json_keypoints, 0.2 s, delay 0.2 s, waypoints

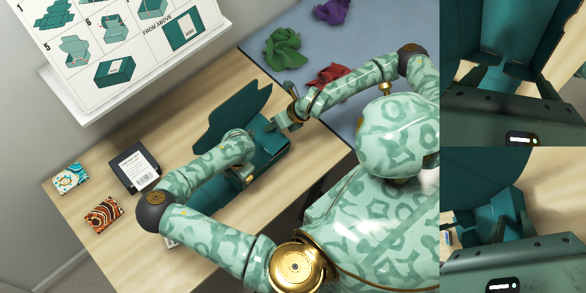R 460 -96 81, 43 30 -85, 3 -95 -32, 33. L 416 101 74, 10 1 -100, -99 -12 -10, 98. Base. Camera 26 423 1253, 37 -27 -89, -63 -78 -3
{"right": {"points": [408.8, -131.9, 183.7, 459.2, -70.5, 89.9, 460.7, -121.1, 72.8]}, "left": {"points": [404.0, 99.5, 193.3, 357.3, 94.0, 68.0, 474.3, 107.9, 79.7]}, "base": [0.0, 0.0, 0.000]}

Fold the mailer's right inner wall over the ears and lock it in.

{"right": {"points": [408.7, -97.3, 155.3, 464.4, -61.2, 51.5, 465.9, -116.7, 47.9]}, "left": {"points": [407.5, 101.3, 186.9, 357.0, 95.3, 63.3, 473.7, 108.8, 71.0]}, "base": [0.0, 0.1, 0.001]}
